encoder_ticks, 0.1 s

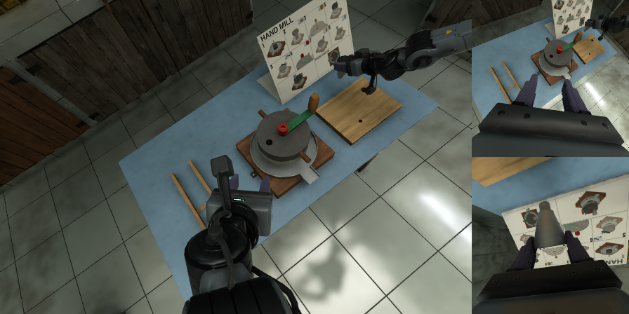R joints 70 76 -109 84 -9 -38 123, 545 -666 154, 61 -53 -59, 65 76 0, 57. L joints 107 22 -102 76 -44 27 -95, 637 -27 442, 19 -65 -73, -96 -27 0, 50. Torso joints 453. Base. Camera 539 77 867, 31 -31 -90, -90 -39 -18
2849,2914,812,3002,1941,1613,3451,57,3265,2303,891,2913,1547,2350,970,50,453,0,0,2048

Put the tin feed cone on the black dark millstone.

2879,2916,849,3060,1888,1591,3428,51,3265,2303,891,2913,1547,2350,970,50,453,0,0,2048
